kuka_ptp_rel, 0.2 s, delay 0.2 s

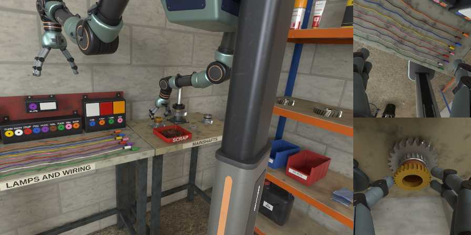R joints 6 8 72 -1 -57 -67, 519 -331 61, 35 -14 -93, 37 93 0, 57, tips 0 -38 146, 12 37 147, -12 37 147. L joints 42 -7 73 -5 -115 92, 607 186 339, 0 0 -100, 0 -100 0, 126, tips 0 75 145, 12 -74 147, -12 -74 147. Torso joints 918. Base. Camera -284 598 449, 56 -77 -30, -80 -60 6

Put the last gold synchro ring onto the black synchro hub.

R: PTP_REL {A1 0.23, A2 -0.07, A3 -0.34, A4 -0.08, A5 0.09, A6 -0.01}
R: GRIP(34.6)
R: SET_thumb({thumb_x 0.0, thumb_y 23.6, thumb_z -6.9})
R: SET_index({index_x 0.0, index_y -17.6, index_z -3.9})
R: SET_middle({middle_x 0.0, middle_y -17.9, middle_z -4.3})
L: PTP_REL {A1 0.06, A2 0.01, A3 -0.14, A4 0.02, A5 0.06, A6 0.01}
